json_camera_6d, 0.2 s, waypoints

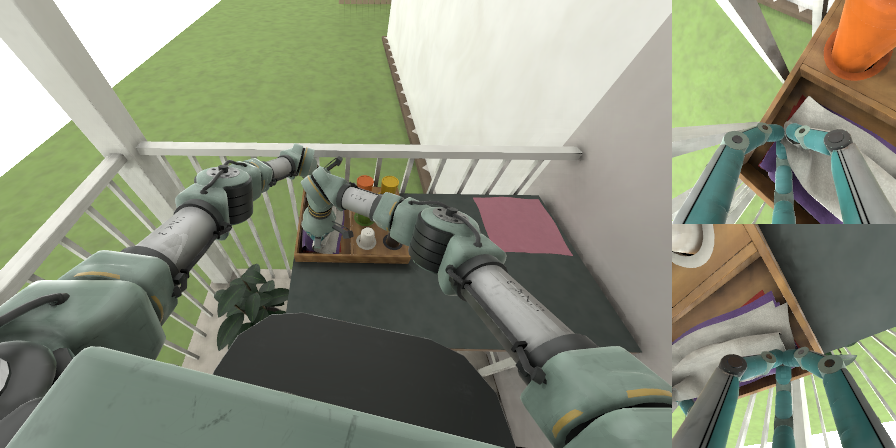R -55 46 769, -10 54 84, -88 36 -33, 0, tips 0 -8 144, 5 2 143, -8 4 144. L -31 -123 916, 28 21 94, 85 40 -34, 3, tips 0 12 145, 7 -4 145, -7 -4 145. Base. Head 12 52. Camera 707, 0 -62 -79
{"right": {"position": [-0.055, 0.046, 0.769], "rotation": [0.474, 0.766, -0.435, -0.875, 0.355, -0.328], "gripper": 0.000, "thumb": [0.000, -0.008, 0.144], "index": [0.005, 0.002, 0.143], "middle": [-0.008, 0.004, 0.144]}, "left": {"position": [-0.031, -0.123, 0.916], "rotation": [0.444, -0.893, 0.071, 0.852, 0.396, -0.341], "gripper": 0.003, "thumb": [0.000, 0.012, 0.145], "index": [0.007, -0.004, 0.145], "middle": [-0.007, -0.004, 0.145]}, "base": [0.000, 0.000, 0.000], "head": [0.201, 0.901]}

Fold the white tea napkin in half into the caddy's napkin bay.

{"right": {"position": [-0.068, 0.050, 0.775], "rotation": [0.474, 0.767, -0.433, -0.875, 0.356, -0.328], "gripper": 0.000, "thumb": [0.000, 0.000, 0.140], "index": [-0.004, -0.003, 0.137], "middle": [0.004, -0.002, 0.137]}, "left": {"position": [-0.040, -0.120, 0.920], "rotation": [0.443, -0.894, 0.072, 0.853, 0.395, -0.339], "gripper": 0.000, "thumb": [0.000, 0.010, 0.144], "index": [0.003, -0.002, 0.142], "middle": [-0.003, -0.002, 0.142]}, "base": [0.000, 0.000, 0.000], "head": [0.203, 0.901]}
